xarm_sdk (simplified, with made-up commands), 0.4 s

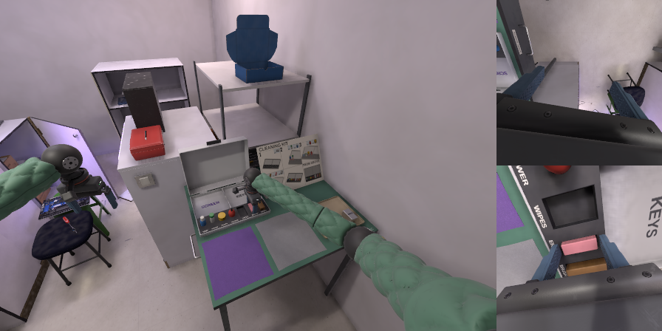R 841 -154 38, 0 1 -100, 97 23 0, 65. L 705 437 308, 0 0 -100, 0 100 0, 110. Base. Head -10 37. Camera 151 -11 853, 78 -14 -61, -17 -98 0
right.set_servo_cartesian([841.0, -154.4, 37.8, 179.7, -0.3, 103.2])
right.set_gripper_position(500)
left.set_servo_cartesian([704.5, 437.5, 307.5, -179.9, -0.1, 180.0])
left.set_gripper_position(850)
base.move(0.0, 0.0, 0.0)
head.move(-10.0, 37.0)

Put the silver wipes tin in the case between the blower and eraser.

right.set_servo_cartesian([839.7, -161.9, 78.7, 179.7, -0.3, 103.2])
right.set_gripper_position(631)
left.set_servo_cartesian([704.7, 437.7, 307.4, -180.0, -0.1, 180.0])
base.move(0.0, 0.1, 0.0)
